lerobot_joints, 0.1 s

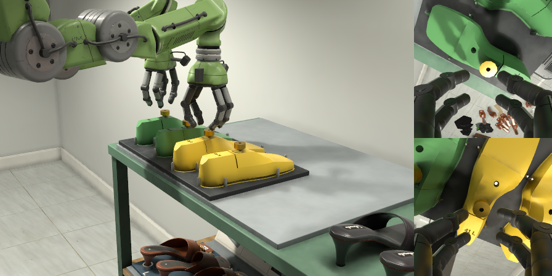R joints -17 9 73 19 132 131 -149, 553 -62 131, -6 -3 -100, 48 -88 0, 36, tips 18 -26 146, 18 26 147, -18 26 147, -18 -26 147. L joints -2 15 36 67 104 162 137, 567 200 134, -1 6 -100, -87 -49 -2, 35, tips 18 26 146, 18 -25 146, -18 -25 146, -18 26 147. Torso joints 794. Base. Camera -124 -1114 474, 52 80 -29, 84 -54 0
{"right_j1.pos": -16.5, "right_j2.pos": 8.6, "right_j3.pos": 73.0, "right_j4.pos": 18.7, "right_j5.pos": 131.6, "right_j6.pos": 130.5, "right_j7.pos": -149.4, "right_grip.pos": 29, "right_thumb_x.pos": 18.4, "right_thumb_y.pos": -26.1, "right_thumb_z.pos": 146.4, "right_index_x.pos": 18.4, "right_index_y.pos": 26.1, "right_index_z.pos": 146.8, "right_middle_x.pos": -18.4, "right_middle_y.pos": 25.6, "right_middle_z.pos": 146.6, "right_ring_x.pos": -18.4, "right_ring_y.pos": -25.7, "right_ring_z.pos": 146.7, "left_j1.pos": -1.5, "left_j2.pos": 14.7, "left_j3.pos": 36.1, "left_j4.pos": 66.6, "left_j5.pos": 104.1, "left_j6.pos": 161.6, "left_j7.pos": 137.0, "left_grip.pos": 28, "left_thumb_x.pos": 18.3, "left_thumb_y.pos": 25.9, "left_thumb_z.pos": 146.3, "left_index_x.pos": 18.4, "left_index_y.pos": -25.5, "left_index_z.pos": 146.4, "left_middle_x.pos": -18.4, "left_middle_y.pos": -25.4, "left_middle_z.pos": 146.5, "left_ring_x.pos": -18.4, "left_ring_y.pos": 26.1, "left_ring_z.pos": 146.5, "t1.pos": 794.4, "forward.pos": 0.0, "left.pos": 0.0, "turn_left.pos": 0.0}

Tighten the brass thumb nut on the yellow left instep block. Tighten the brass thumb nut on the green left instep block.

{"right_j1.pos": -16.5, "right_j2.pos": 9.4, "right_j3.pos": 72.5, "right_j4.pos": 18.1, "right_j5.pos": 131.6, "right_j6.pos": 130.8, "right_j7.pos": -149.7, "right_grip.pos": 29, "right_thumb_x.pos": 18.4, "right_thumb_y.pos": -25.9, "right_thumb_z.pos": 146.4, "right_index_x.pos": 18.4, "right_index_y.pos": 26.5, "right_index_z.pos": 147.0, "right_middle_x.pos": -18.4, "right_middle_y.pos": 25.3, "right_middle_z.pos": 146.6, "right_ring_x.pos": -18.4, "right_ring_y.pos": -25.5, "right_ring_z.pos": 146.7, "left_j1.pos": -1.8, "left_j2.pos": 16.0, "left_j3.pos": 35.6, "left_j4.pos": 64.2, "left_j5.pos": 102.4, "left_j6.pos": 163.8, "left_j7.pos": 139.9, "left_grip.pos": 28, "left_thumb_x.pos": 18.3, "left_thumb_y.pos": 26.2, "left_thumb_z.pos": 146.3, "left_index_x.pos": 18.4, "left_index_y.pos": -25.7, "left_index_z.pos": 146.2, "left_middle_x.pos": -18.4, "left_middle_y.pos": -25.5, "left_middle_z.pos": 146.3, "left_ring_x.pos": -18.4, "left_ring_y.pos": 26.1, "left_ring_z.pos": 146.1, "t1.pos": 794.4, "forward.pos": -0.1, "left.pos": -0.1, "turn_left.pos": 0.0}
